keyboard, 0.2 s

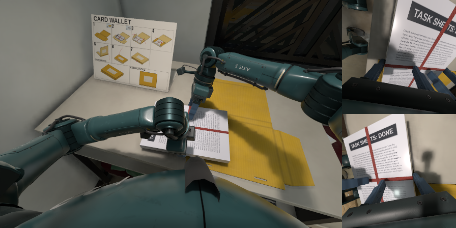R 78 430 388, -25 94 -23, 13 27 96, 75. L 42 434 248, 21 95 23, 14 -27 95, 75. Base. Head 9 49. Camera 486, 0 76 65, 100 0 0

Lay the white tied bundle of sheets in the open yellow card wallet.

R> x5 L> x5 B -1 -9 -0.4
